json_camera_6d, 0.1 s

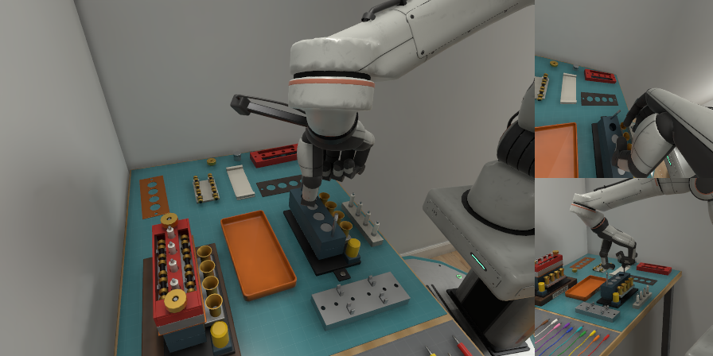R 90 26 571, -2 81 59, 37 -54 75, 13, tips 25 43 155, 25 91 156, 9 63 104, -14 58 94, -30 55 84. Base. Camera 462, 1 -81 -59
{"arm": {"position": [0.090, 0.026, 0.571], "rotation": [-0.928, -0.238, 0.288, 0.373, -0.542, 0.753], "gripper": 0.013, "thumb": [0.025, 0.043, 0.155], "index": [0.025, 0.091, 0.156], "middle": [0.009, 0.063, 0.104], "ring": [-0.014, 0.058, 0.094], "little": [-0.030, 0.055, 0.084]}, "base": [0.000, 0.000, 0.000]}

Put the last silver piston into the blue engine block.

{"arm": {"position": [0.077, -0.016, 0.567], "rotation": [-0.908, -0.273, 0.317, 0.417, -0.535, 0.735], "gripper": 0.015, "thumb": [0.025, 0.041, 0.155], "index": [0.024, 0.093, 0.156], "middle": [0.009, 0.061, 0.105], "ring": [-0.014, 0.057, 0.094], "little": [-0.030, 0.055, 0.084]}, "base": [0.000, 0.000, 0.000]}
